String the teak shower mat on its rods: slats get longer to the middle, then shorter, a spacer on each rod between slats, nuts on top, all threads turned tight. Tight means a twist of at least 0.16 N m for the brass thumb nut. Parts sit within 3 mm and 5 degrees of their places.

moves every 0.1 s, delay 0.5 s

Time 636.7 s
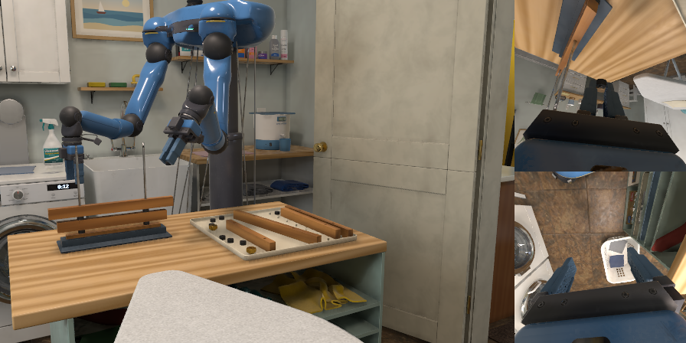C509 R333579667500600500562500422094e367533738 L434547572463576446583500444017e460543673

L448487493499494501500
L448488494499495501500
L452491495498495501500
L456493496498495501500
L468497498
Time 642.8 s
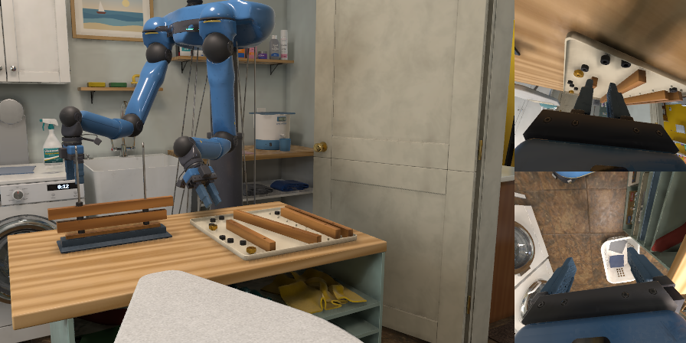C509 R333579667500600500562500422094e367533738 L465590614546574451572500569028e466548717

L500521500
L500523500
L500519500
L499511500
hold
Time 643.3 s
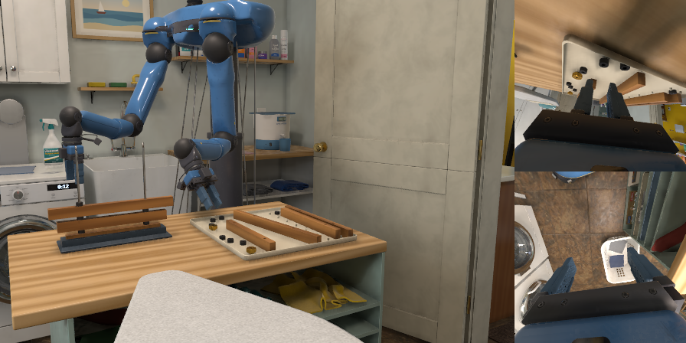C509 R333579667500600500562500422094e367533738 L465591614546574451572501570028e467548717

hold
L500499501500500500472
hold
hold
hold
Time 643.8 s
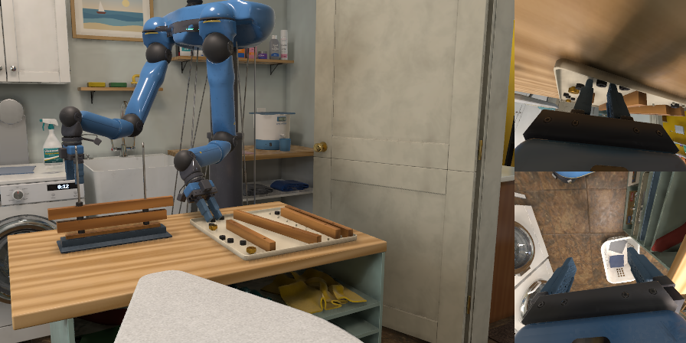C509 R333579667500600500562500422094e367533738 L465601614547574452572500570028e466548717

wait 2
L501487500
L500473500
L497461498
L493455494
L486454489
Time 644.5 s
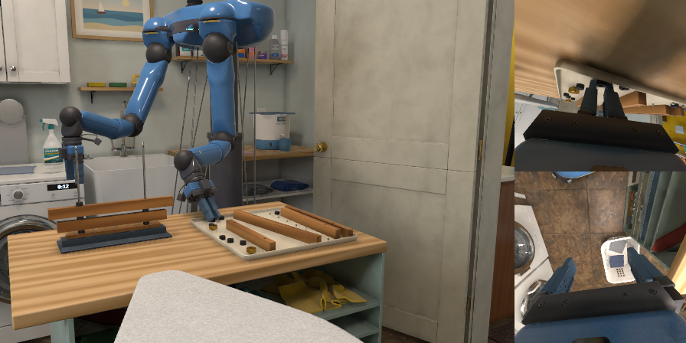C509 R333579667500600500562500422094e367533738 L465601614547574452572500570016e466548717

L480456484
L475460480501501500500
L472462478
L472463478
L472463479499501500500
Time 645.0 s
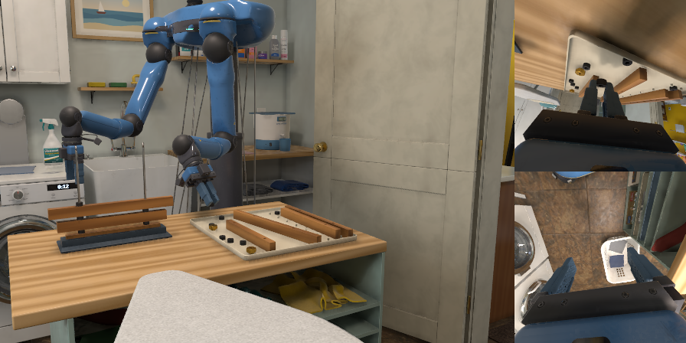C509 R333579667500600500562500422094e367533738 L464585613546574451572501569016e466548716

L473462480
L473461479
L472462478500501500500
L472463478500502500500
L471466477500503500500
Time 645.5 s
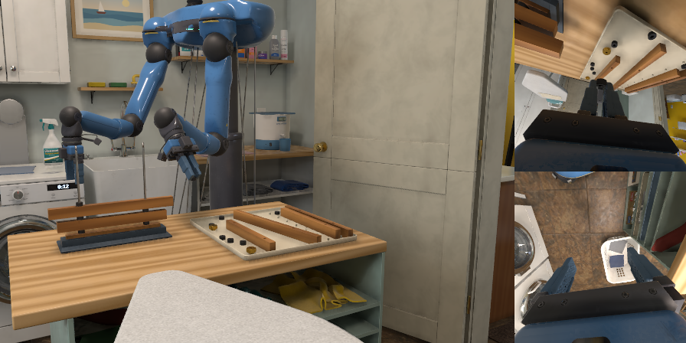C509 R333579667500600500562500422094e367533738 L450563603546574452573500569016e458548697

L470468476500503500500
L472472477500503500500
L476479480500503500500
L484489486
L491497492
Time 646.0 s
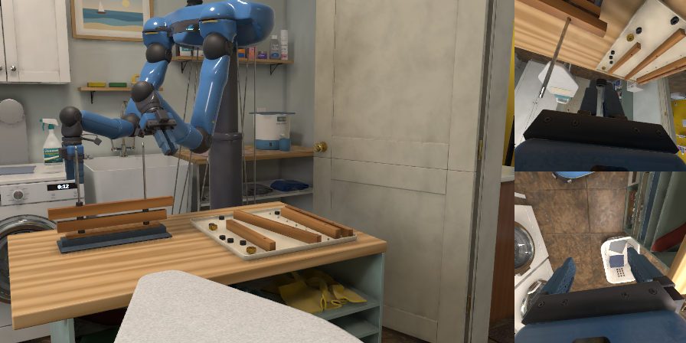C509 R333579667500600500562500422094e367533738 L435542591545574450574500567016e444542677

L496502497
L499504500500501501500
L500503500
L500501500500500500500
hold
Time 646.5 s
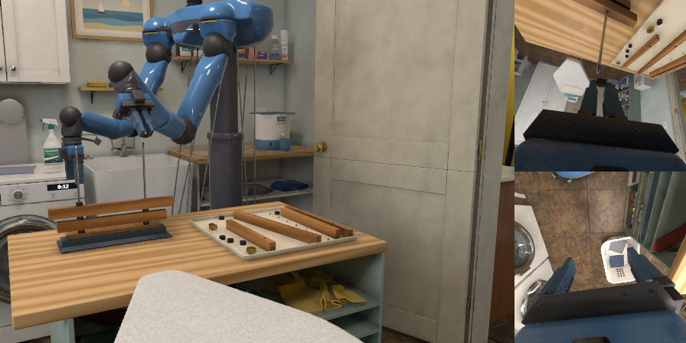C509 R333580667500600500562500422094e367533738 L421529579543574448577500563016e433533663

hold
L500503501
L500506501
L501507501
L501509500
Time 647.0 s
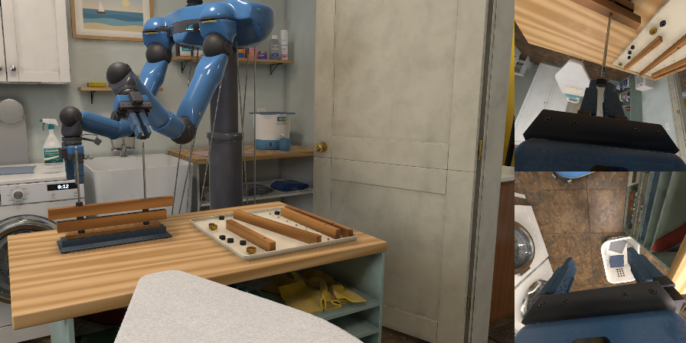C509 R333579667500600500562500422094e367533738 L420531579542574448578500563016e433533663

L500516500
L500525500
L500534500
L500539500
L500542501
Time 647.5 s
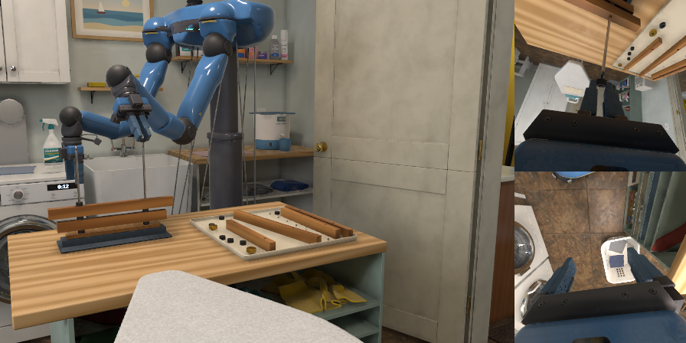C509 R333579667500600500562500422094e367533738 L420533579542574448578500563016e433534664

L500543501
L500542500
L500540500
L500533501
L500524501500500500512
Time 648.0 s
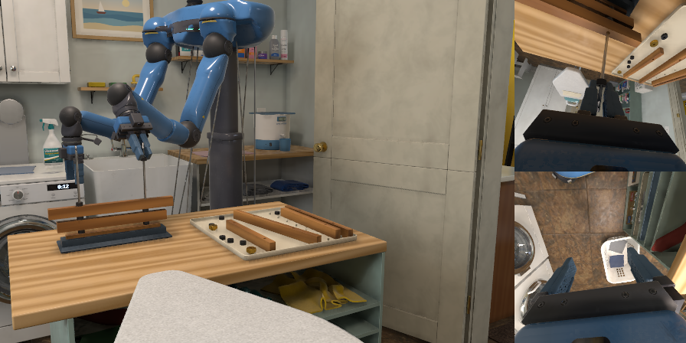C509 R333579667500600500562500422094e367533738 L420548578542574448578500563016e437537669

L500512500
hold
L500500500
hold
hold
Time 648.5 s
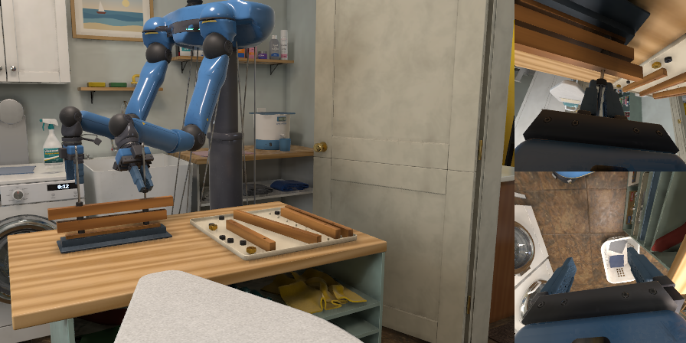C509 R333579667500600500562500422094e367533738 L420570579542574448578500563016e440540674

hold
L493496510
L486493519
L488493521
L495495520501501501504
L507496521503502503500
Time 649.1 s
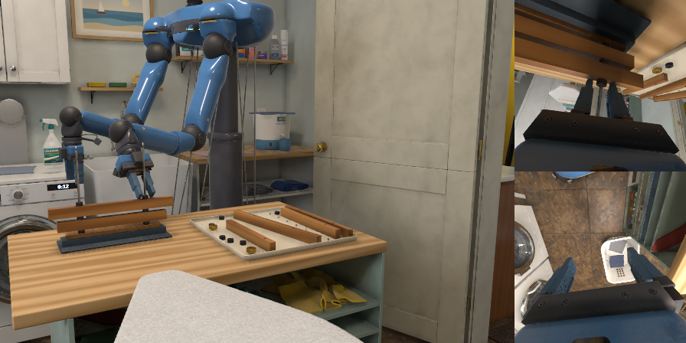C509 R333579667500600500562500422094e367533738 L420574579542574448578500563028e440541674

L519498523505502504500
L531500523507502505500
L540501522508502506500
L546503517509501506500
L549505509509501506500
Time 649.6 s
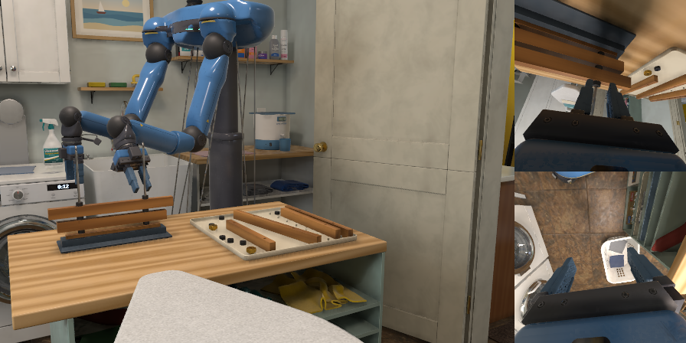C509 R333580667500600500562500422094e367533738 L415571588541575448578500562028e440542679

L550506501509500506500
L550507495509499506500
L549507491509498506500
L549508489509498506500
L549507489508498506500
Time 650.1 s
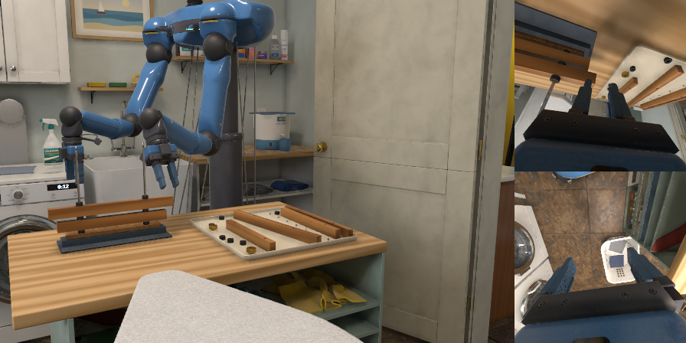C509 R334579667500600500562500422094e367533738 L436572599530586458581500559032e453547689

L549508490508498506500
L548508490507499505500
L548508490507499505500
L549508490507499505500
L549508491507499505500
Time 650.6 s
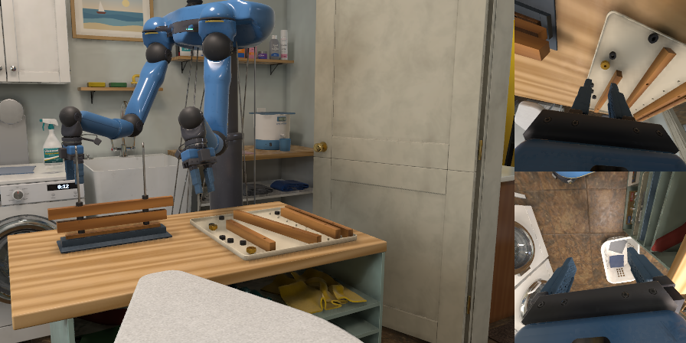C509 R333579667500600500562500422094e367533738 L463576595519595474579500561032e459547687

L549508492506499504500
L549509492506499504500
L545510493506499504500
L538511494504499504500
L525511496503500502500
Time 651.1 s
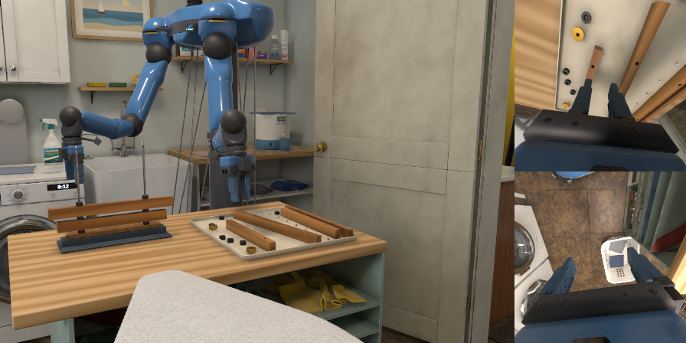C509 R333579667500600500562500422094e367533738 L490581590509599488578500562032e468543674

L513511498
L505508499500500500500
L501505500
L499502500
L499501500
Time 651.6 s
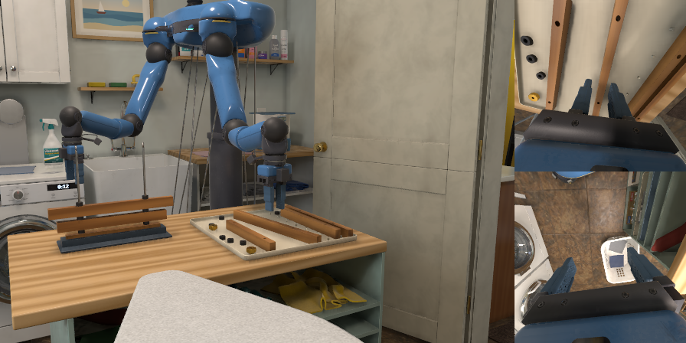C509 R334579667500600500562500422094e367533738 L514587586500600499577500564032e481535661

hold
hold
L500510500
L500521500
L500523500
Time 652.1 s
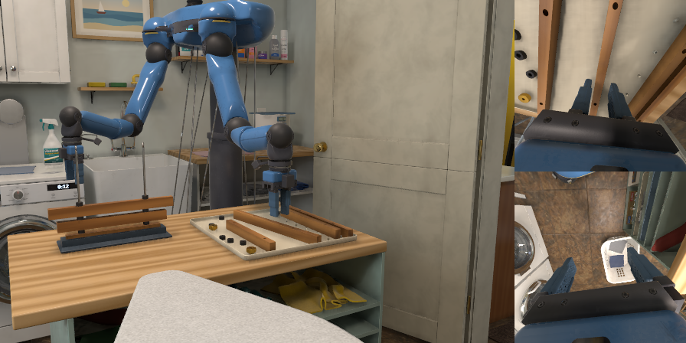C509 R333579667500600500562500422094e367533738 L516590586500600500577500563032e483533659

L500519500
L500511500
hold
hold
L500499501500500500468
hold
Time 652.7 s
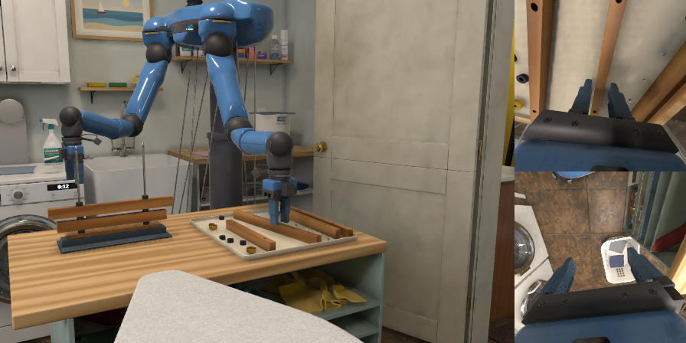C509 R333579667500600500562500422094e367533738 L516597586500600500577500563032e483533658

L500500500
hold
hold
hold
hold
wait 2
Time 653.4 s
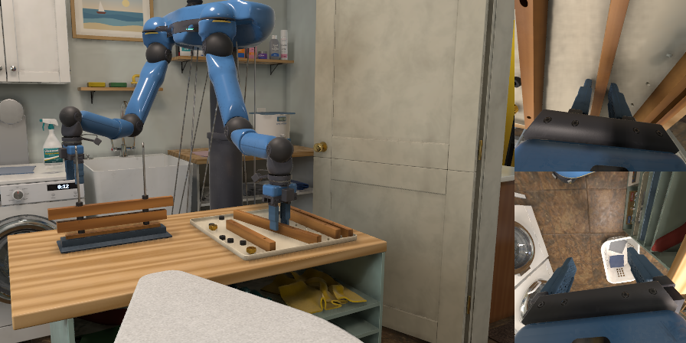C509 R333579667500600500562500422094e367533738 L516600586500600500577500563032e483533658

hold
R500497500e500497500 L500497500e500497500
R500490500e500490500 L500490500e500490500
R500482500e500483500 L500482500e500483500
R500477501e500480500 L500477501e500480500
R500477501e500480500 L500476501e500480500
R500480501e500480500 L500479501e500480500
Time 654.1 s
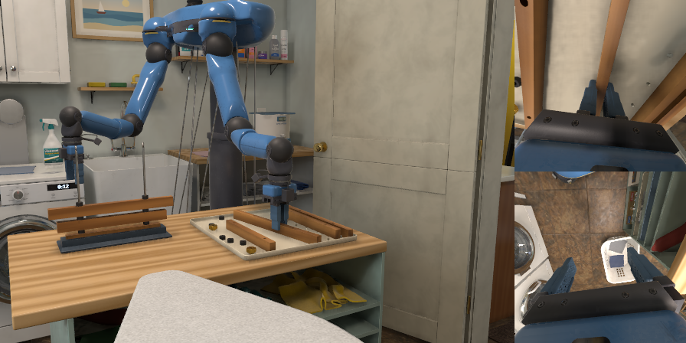C509 R333579667500600500562500422094e367533738 L516600586500600500577500563017e483533658

R500487500e500483501 L500486500e500481499
hold
hold
hold
hold
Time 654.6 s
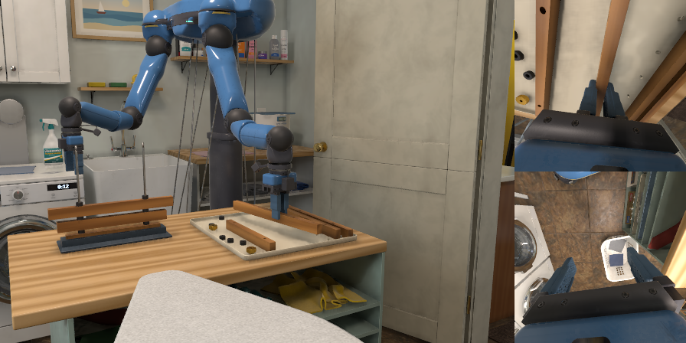C509 R333570667500600500562500422094e367524738 L516591586500600500577500563017e483524658

hold
L488492497500505500500
L476486492500510500500
L465481488500514500500
L458478486500517500500
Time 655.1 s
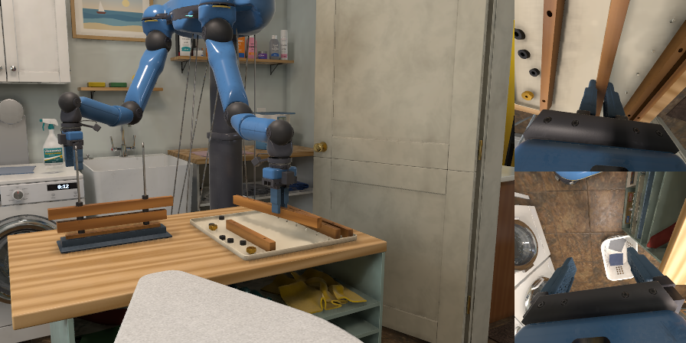C509 R333567667500600500562500422094e367520738 L516588586500600500577500563017e483520658

L455476485500518500500
L455476484500518500500
L455475484500518501500
L456475484501518501500
L456475484501518500500
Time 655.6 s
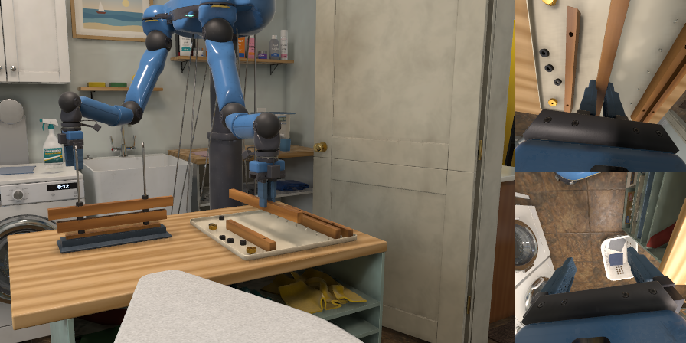C509 R334567667500600500562500422094e367520738 L504581581500600499587500549017e479521658

L456474484500518500500
L456474484500518501500
L456474483500518501500
L456474483500518500500
L456474483500518500500
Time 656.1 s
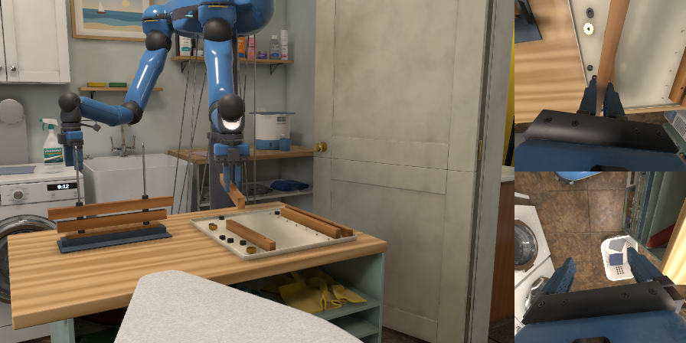C509 R333567667500600500562500422094e367520738 L479568573500600500599500517017e470518652

L457474484500518500500
L457473484500518500500
L457474485500518500500
L456474487500518501500
L456475491499518501500
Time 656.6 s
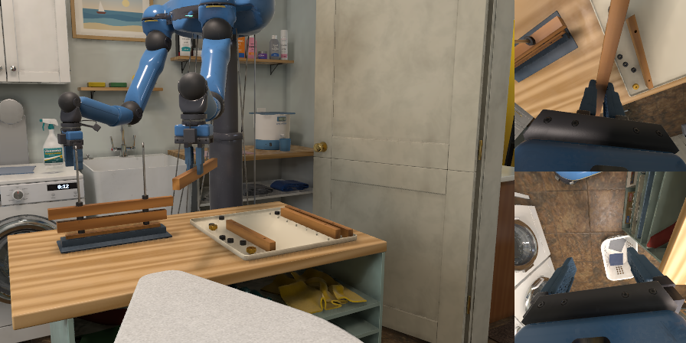C509 R333567667500600500562500422094e367520738 L455554563500600500598500481017e460511643

L456476494499518500500
L455478499500518500500
L455479505500518500500
L457483513500517500500
L459487520500516500500
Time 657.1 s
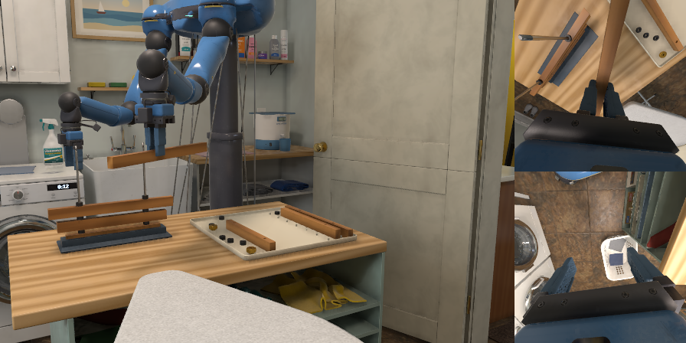C509 R333567667500600500562500422094e367520738 L431540555500600500586500449017e448498632

L462491524500515500500
R500499501 L466494523500513501500
L476498517501509500500
L487502510501505500500
L495505504
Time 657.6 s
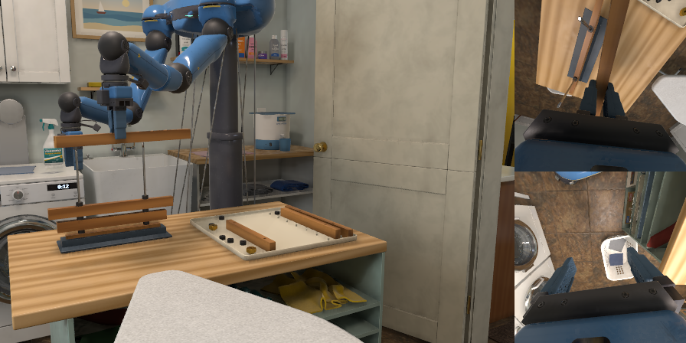C509 R333567667500600500562500422094e367520738 L406530557500600500564500423017e435489630

L499505501500501500500
hold
hold
hold
L500503501
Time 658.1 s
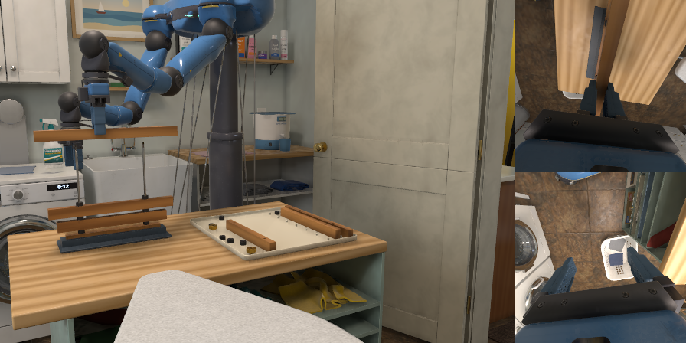C509 R333567667500600500562500422094e367520738 L392529566500600500549500413017e427491635

L501506500
L501508500
L501507500
hold
L500500501
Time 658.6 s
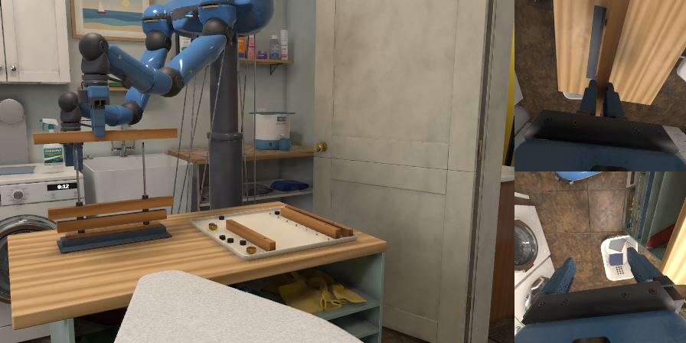C509 R333567667500600500562500422094e367520738 L392530566500600500548500412017e427492635

hold
hold
L500510500
L500523500
L501532501
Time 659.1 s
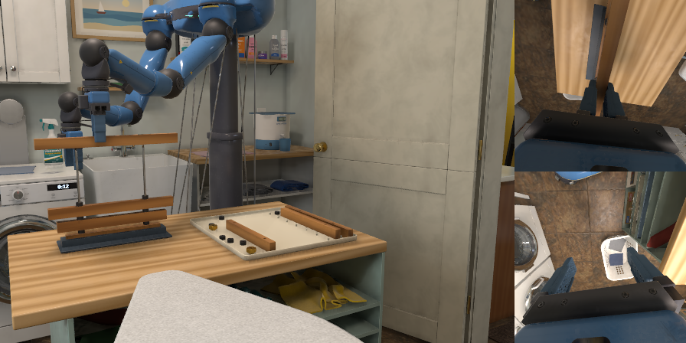C509 R333567667500600500562500422094e367520738 L392534566500600500548500412017e427493636

L501536500
L500538500
L500538500
L500537501
L500536501
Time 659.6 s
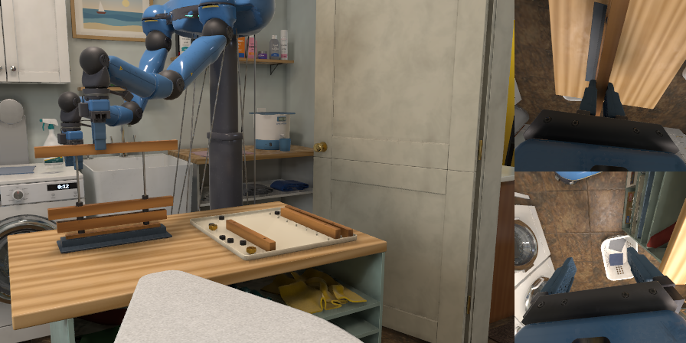C509 R333567667500600500562500422094e367520738 L392541566500600500548500412017e427494636

L500531500
L500523500499500500515
L500512500
hold
hold
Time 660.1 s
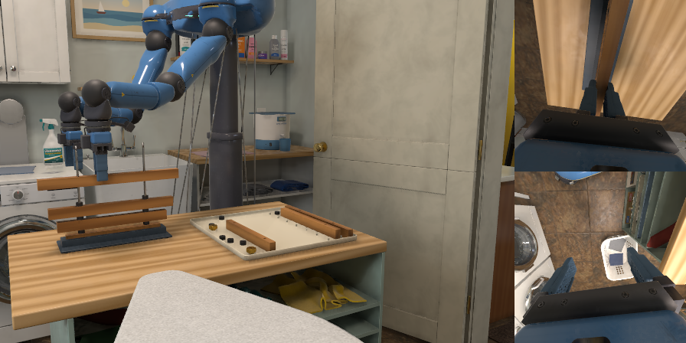C509 R333567667500600500562500422094e367520738 L392562566500600500548500412017e428495637

hold
hold
hold
hold
L501491500
